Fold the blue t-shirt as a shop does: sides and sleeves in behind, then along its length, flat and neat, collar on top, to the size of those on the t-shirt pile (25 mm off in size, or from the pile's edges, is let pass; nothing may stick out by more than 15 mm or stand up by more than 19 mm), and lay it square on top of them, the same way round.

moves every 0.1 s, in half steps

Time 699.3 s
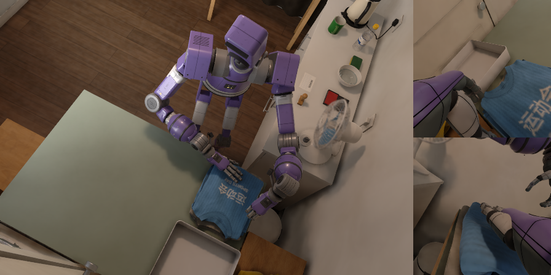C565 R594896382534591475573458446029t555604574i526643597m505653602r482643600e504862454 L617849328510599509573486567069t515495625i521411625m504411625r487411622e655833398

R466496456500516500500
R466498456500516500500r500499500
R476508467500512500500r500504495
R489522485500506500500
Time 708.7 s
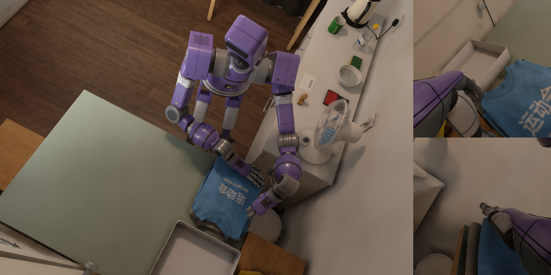C565 R622898377534591476574459447029t556604574i527644597m504653602r483645598e529869446 L617849328510599509573486567069t515495625i521411625m504411625r487411622e655833398

R500536500
R500528500
R500520500
R500514500
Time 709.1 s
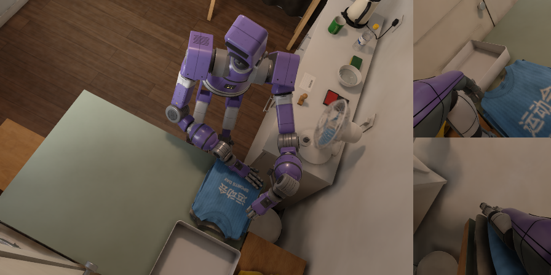C565 R622904377534591476574459447029t556604574i527644597m504653602r483645598e530869447 L617849328510599509573486567069t515495625i521411625m504411625r487411622e655833398

R500514500
R500510500
hold
hold
Rm500500501r499499501
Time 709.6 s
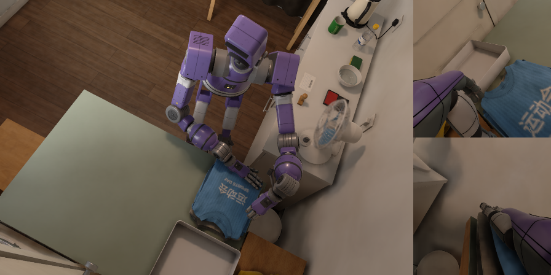C565 R622906377534591476574459447030t556604574i527644597m504653601r483646597e530869447 L617849328510599509573486567069t515495625i521411625m504411625r487411622e655833398

hold
hold
hold
Rm500499501r500498502
hold
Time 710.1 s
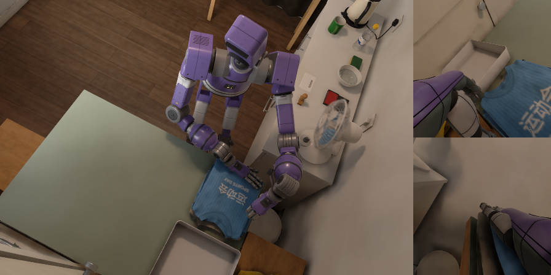C565 R622906377534591476574459447030t556604574i527644597m504654602r482645596e530869447 L617849328510599509573486567069t515495625i521411625m504411625r487411622e655833398

R500492500501500502500
R500476500503500505500m500499501r500498502
R500464500
R498458499503500503500
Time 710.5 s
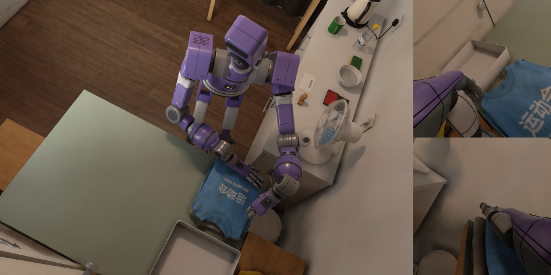C565 R622901377532592478575461447029t556604574i527644597m504653603r482644598e530869446 L617849328510599509573486567069t515495625i521411625m504411625r487411622e655833398

R488450499506504508500m500500499r500501500
R469432498511510513500r500501499
R455422499516514517500m500501499
R447416499518516519500
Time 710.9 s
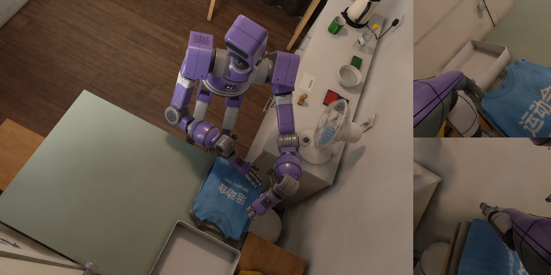C565 R615887377521596484574473438030t556604574i527644597m504654602r482644598e529867443 L617849328510599509573486567069t515495625i521411625m504411625r487411622e655833398

R449418499517516521500e492474452
R449416499517516521500e484458436
R461436498512512516500e479456439
R482468499506506508500
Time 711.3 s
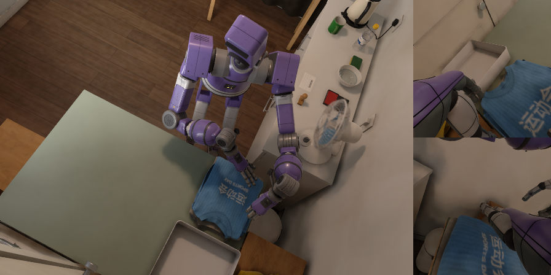C565 R605872377508599492569488429030t556604574i527644597m504654602r482645597e526860432 L617849328510599509573486567069t515495625i521411625m504411625r487411622e655833398

hold
R500500500
hold
R481494501503502503500
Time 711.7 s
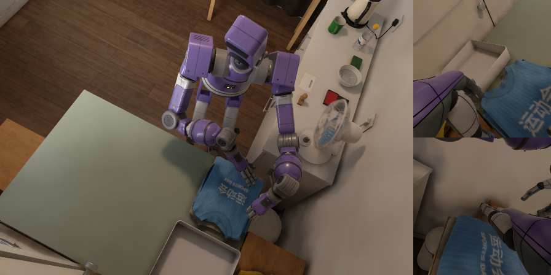C565 R605872377508599493569489429030t556604574i527644597m504654602r482645597e525859431 L617849328510599509573486567069t515495625i521411625m504411625r487411622e655833398

R449482507507504506500
R423472511509508506500
R418472514509510506500
R435478512507508506500
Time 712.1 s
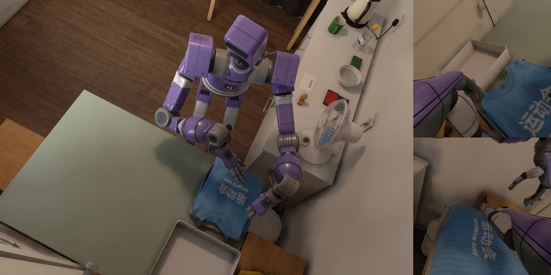C565 R589866380503600498565496424030t556604574i527644597m504654602r482645597e517857431 L617849328510599509573486567069t515495625i521411625m504411625r487411622e655833398

R467488506
R492496500501500502500
hold
hold
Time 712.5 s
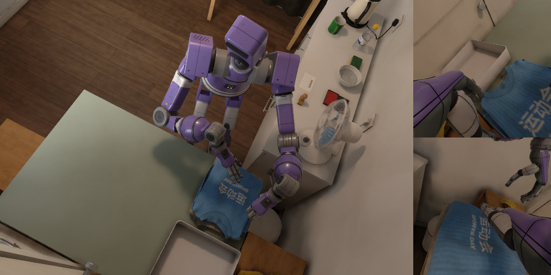C565 R587866380501600499565498424030t556604574i527644597m504654602r482645597e515856431 L617849328510599509573486567069t515495625i521411625m504411625r487411622e655833398

hold
R475494500502506501500
R451488500505510503500
R438484498505512503500
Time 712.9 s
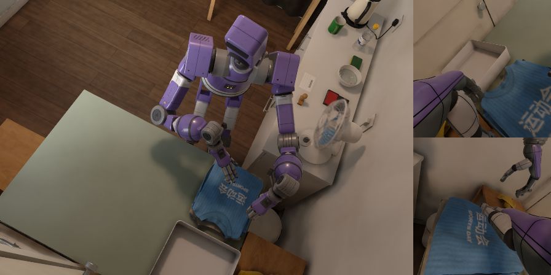C565 R580864380500600501561501421030t556604574i527644597m504654602r482645597e512855432 L617849328510599509573486567069t515495625i521411625m504411625r487411622e655833398

R438484498505512503500
R438486498505514503500
R443486498505512505500
R463490499503508503500
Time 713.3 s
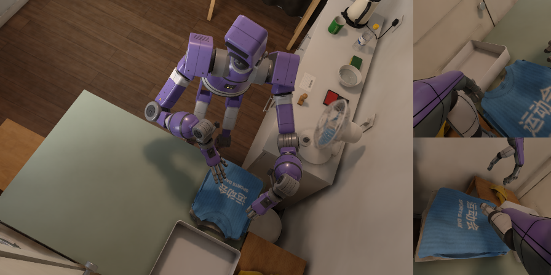C565 R568861380498600504554505416030t556604574i527644597m504654602r482645597e505852434 L617849328510599509573486567069t515495625i521411625m504411625r487411622e655833398

R486496498
hold
hold
R509518496494508498500 L503516490498492501500t500498500i500502500m500502500r500502500
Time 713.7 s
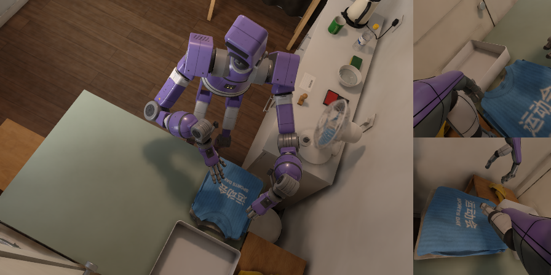C565 R567861379498600504553504415030t556604574i527644597m504654602r482645597e504852434 L617849328510599509572486568069t515495625i521411625m504411625r487411622e655833398

R517536492488518497500 L507534479497484503500t500494500i500504500r500505500
R521544491485522496500 L510544476495480505500t500498500i500503500r500501500
R521542489483522495500 L511540474495480505500t500496500i500506500m500505500r500504500
R521542491483522495500 L510540476495482503500t500497500i500504500m500505500r500504500
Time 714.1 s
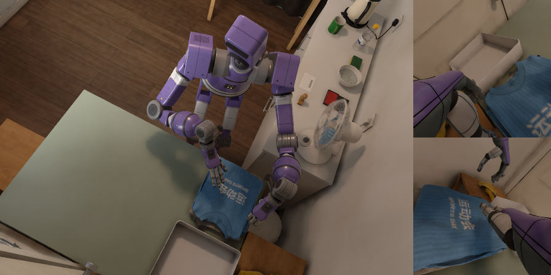C565 R572870377501600493539493408030t556604574i527644597m504654602r482645597e507858440 L619858323506600507563491577061t515491625i521416625m504415625r487414622e655836400

R521544491485522496500 L508540475495480503500t500496500i500505500m500505500
R521542491485522496500 L508540475493480502500t500496500i500503500m500505500r500505500
R521544489483522495500 L511542474493480504500t500496500i500505500m500505500r500505500
R521544489483522495500 L510542476495482503500t500496500m500505500
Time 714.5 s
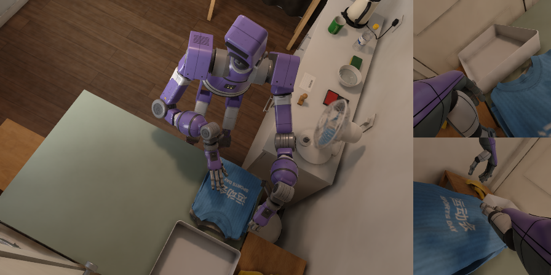C565 R576879374502598482524482405030t556604574i527644597m504654602r482645597e513864447 L621867317503600504551495586050t515486625i521421625m504421626r487421622e655840402

R521544491485522496500 L508540475495480503500t500496500i500505500m500505500r500505500
R521544491485522496500 L508542475495480503500t500496500m500504500
R521542491483522495500e534520529 L508540475493480504500t500496500i500505500m500505500r500505499
R521544489483522495500 L508540475493480502500t500496500
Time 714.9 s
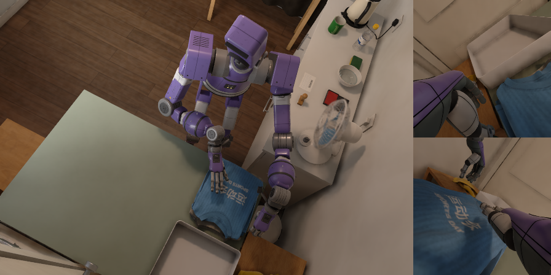C565 R581888372501595470507470405030t556604574i527644597m504654602r482645597e520870454 L623875312500600500538500592040t515482625i521427625m504427626r487426622e653842403

R519544490485520496500 L508542477495482503500t500498500i500501500m500501500
R513548491486514498500 L506544485498488501500t500490498i500505499m500503499r500501500
R504550491487506501500 L503544495t500498500i500501500m500501500
R501552490490500499500 L500544500t500494499i500503500m500502500
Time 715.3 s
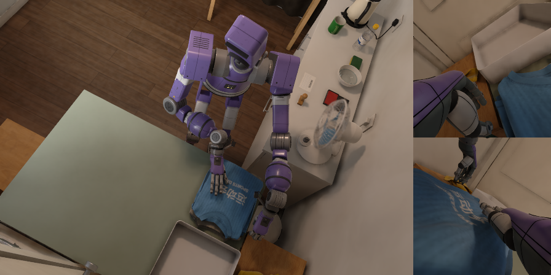C565 R583898370500592461499461408030t556604574i527644597m504654602r482645597e526872460 L624884309499600499531501595032t515476624i521430625m504429625r487427621e651844404

R501548490492500500500 L500542500t500503501i500498501m500499501
R500538494494500500500 L500532500m500499500
R501524498 L500522500
R500516500 L498514501
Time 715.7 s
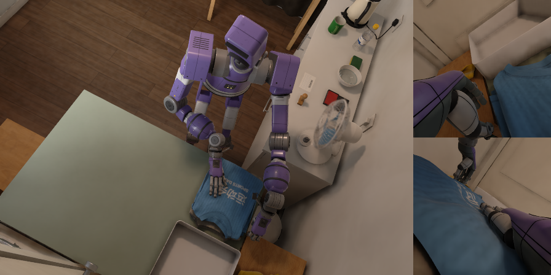C565 R583905368500590457499457410030t556604574i527644597m504654601r482645597e527873462 L624890309499600499532501595035t515478625i521428626m504428625r487427621e650845405

R500514500 L498514501
R500512500m500499501
hold
Rm500498502 L500500500
hold
Ri500499501m500498503
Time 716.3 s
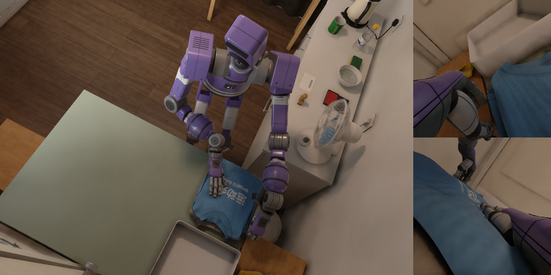C565 R583906368500590457499457410030t556604574i527644596m504654601r482645597e527873463 L624892310499600499532501595035t515478625i521428626m504428625r487427621e649845405

Rr500500501
Rm500497503 L495500505
R498506499m500497503r500499502 L491498510
Re495498495 L491500510
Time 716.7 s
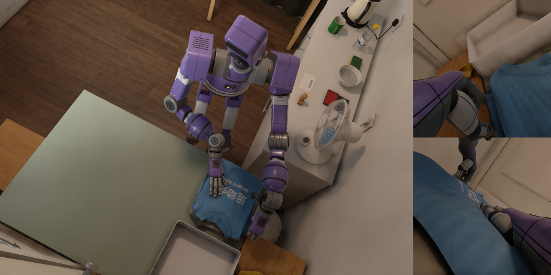C565 R583906368500590457499457410029t556604574i527644597m505653602r482646597e527873463 L623892311499600499532501595035t515478625i521428626m504428625r487427621e649846406

R500508500i500499501r500499500 L494500507
Rr500501499 L493502504
R500508500r500500499 L493500502
R499508502502500501500r500499501 L494500500
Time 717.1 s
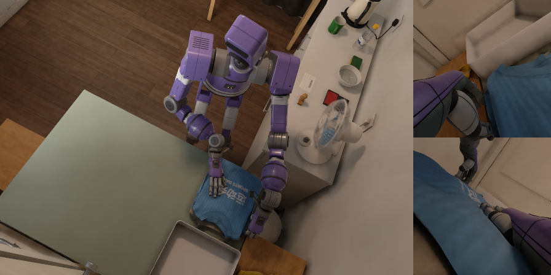C565 R583906368500590457499457410029t556604574i527644597m505654602r482646596e527873462 L621892312499600499532501595035t515478625i521428626m504428625r487427621e649847406

Rt500499500m499497503r500498502 L496500501
Rr500498502 L493500502
L495500503
Rt501499501i500498501
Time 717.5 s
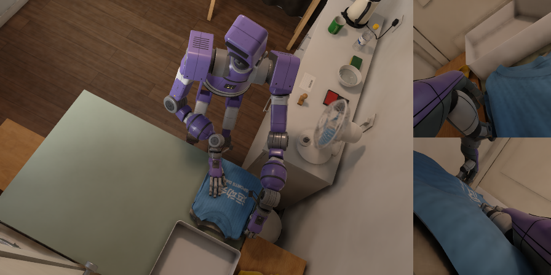C565 R583907368500590456499456410030t554604574i526644596m504653601r482645597e527873462 L620892312499600499531502595035t515478625i521428626m504428625r487427621e649848407

Rt500500501
hold
Rt501500501
R498508499
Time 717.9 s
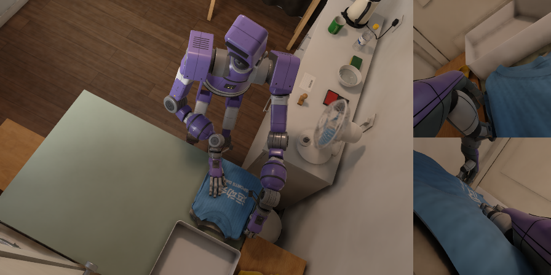C565 R583907368500590456499456410029t555604575i526643596m504653602r482645597e527873462 L620892312499600499531501595035t515478625i521428626m504428625r487427621e649848407

Ri501499502 L498500499i500500499
hold
Ri501498503r501499501
Ri501499502 Lt501500499
Rt499500500m500498504
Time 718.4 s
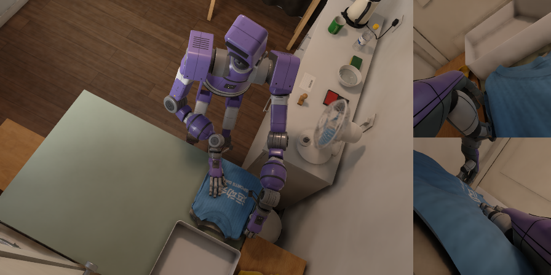C565 R583907368500590456499456410029t556604575i527643597m504653602r482645597e527873462 L620892312499600499532501595035t514478624i521428625m504428625r487427621e649848407

Li500500501
hold
Lt501497500m500501500r500505500
Ri500499502m500498502 Lt501493499i500503499m500503499
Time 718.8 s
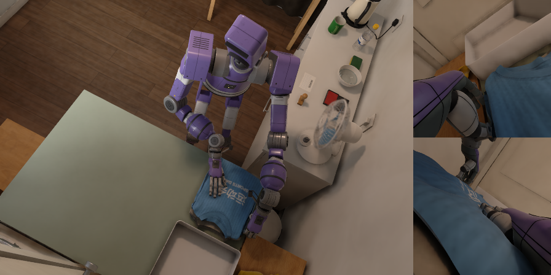C565 R583907368500590456499456410030t555604574i527643597m504654602r483645597e527873462 L620892312499600499532501595035t515478624i521428626m504428625r487428621e649848407

R499504502 L502502499r500505500
R499490502 L507500498t500498500i500501499r500503500
R499476502506500502500i500499501m500497503 L512500495
R498464501506500502500r500500501 L514498493t499505502i500498501m500499501
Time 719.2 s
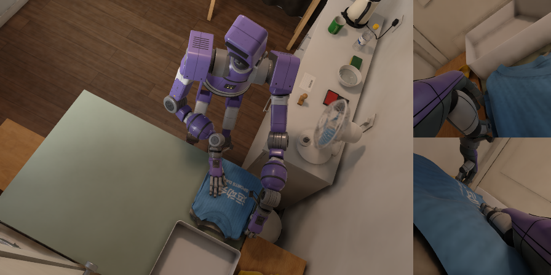C565 R583904368500591457499457409029t555604574i527643598m504652603r483644598e526873462 L621892312499600499532501595028t516473623i521430625m504431624r487434621e649847407

R498462501506500500500i500501499r500501500 L512498493t499504501
R499462502506500500500m500501498 L512498495t499504501m500498501r500494500
R500464500m500502497e496496484 L512498495t500502500m500498500
Ri500501498
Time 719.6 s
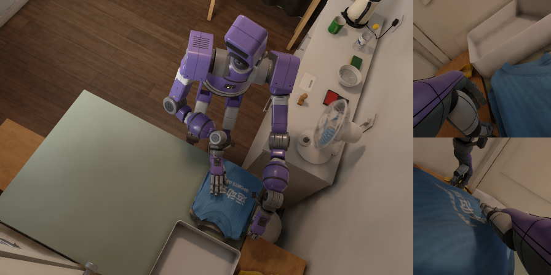C565 R583896369500592461499461408029t555604575i527644597m504652603r483645598e526872460 L624891310499600499532501595034t515478625i521429626m504429625r487430621e650846406

R500492500
Rm500501500
Ri500501498
L500502500499500502500
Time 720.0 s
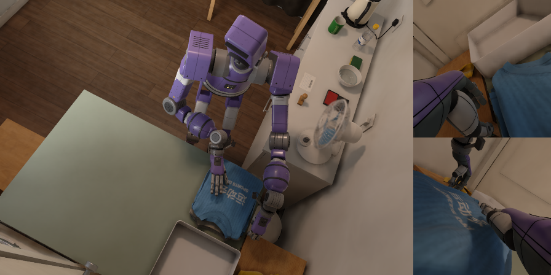C565 R583895369500592461499461408029t555604575i527642599m504654602r483645598e526872459 L624891310499600499532501595035t515478624i521429626m504428625r487428621e650846406

L500502500503502511500
L500504500508504519500
L502502499507504522500
L500504500507504522500
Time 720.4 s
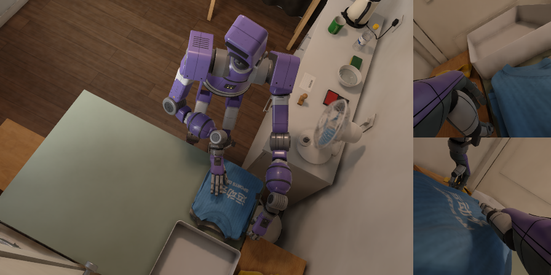C565 R583895369500592461499461408028t555604575i527641600m504654602r483645598e526872459 L624892310488599502533502594035t515478624i521429626m504428625r487428621e650845404

L502504501509502523500
L500504500509502521500
L496502501505502514500
L493502502
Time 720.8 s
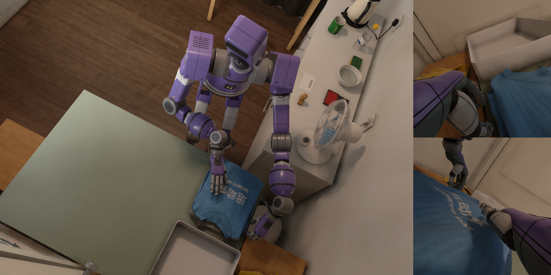C565 R583895369500592461499461408028t555604575i527641600m504654602r483645598e526872459 L623892311475596508535502594035t515478624i521429626m504428625r487428621e650842402

L493500504
L493500504
L491500504
L491500504
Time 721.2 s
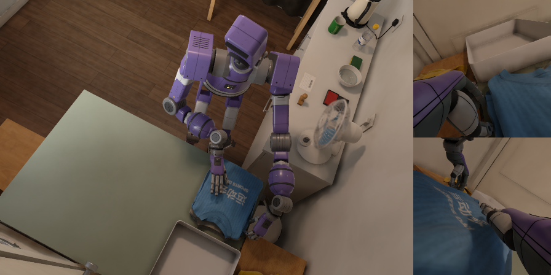C565 R583895369500592461499461408028t555604575i527641600m504654602r483645598e526872459 L621892311474596508535502594035t515478624i521429626m504428625r487428621e650843403

L493500504
L493502504
L493502504
L491502504
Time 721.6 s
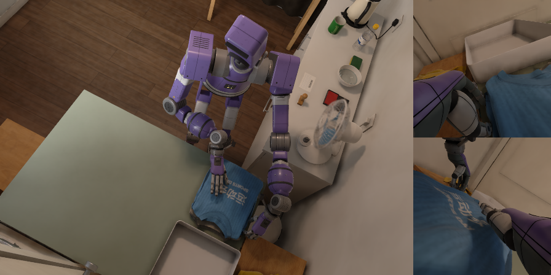C565 R583895369500592461499461408028t555604575i527641600m504654602r483645598e526872459 L620892312475596508535502594034t513477624i521429626m504428625r487428621e650844404

L490502506
L490502506t503501500
hold
Lt503502501
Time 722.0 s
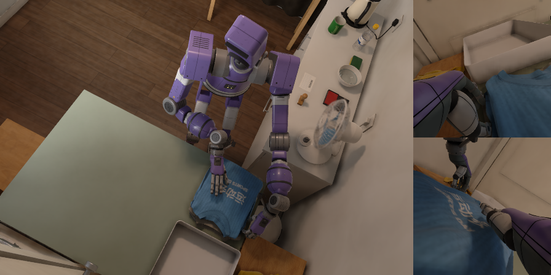C565 R583895369500592461499461408028t555604575i527641600m504654602r483645598e526872459 L619892313475596508535502594034t514477624i521429626m504428625r487428621e649845404

hold
Lt503502501
hold
Lt503503500
hold
L505500497499500498500
L510498494
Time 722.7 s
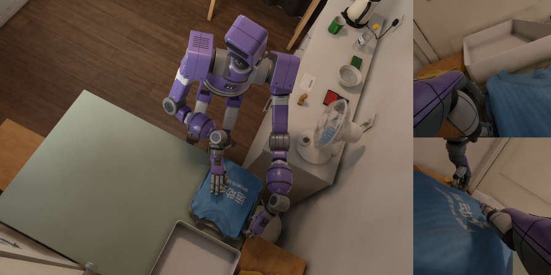C565 R583896369500592461499461408028t555604575i527641600m504654602r483645598e526872459 L619892313475597508535502594036t517479624i521429626m504428625r487428621e649845404

L514498493
L514496493499500498500t498499500
L514498493
L512496493499500498500
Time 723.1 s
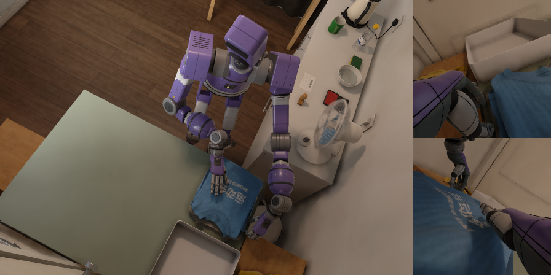C565 R583895369500592461499461408029t555604575i527641600m504654602r483645598e526872459 L622892311477597507535502594036t516479624i521429626m504428625r487428621e650843403

L512496493t499499500
L512498493499500498500
hold
L502500499
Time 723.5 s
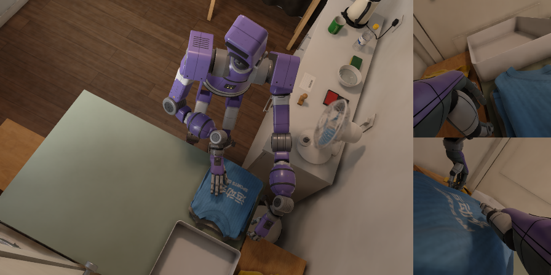C565 R583895369500592461499461408029t555604575i527641600m504654602r483645598e526872459 L624891310478597506535502594035t515478624i521429626m504428625r487428621e651842403

hold
hold
R486476498508496500500 L500482500499502496500t500501500i500498500m500499500r500498500
R472452497516492500500 L500464500498502493500t500503500i500497500m500498500r500497500
R466438497518490501500 L499454502496504491500m500498500
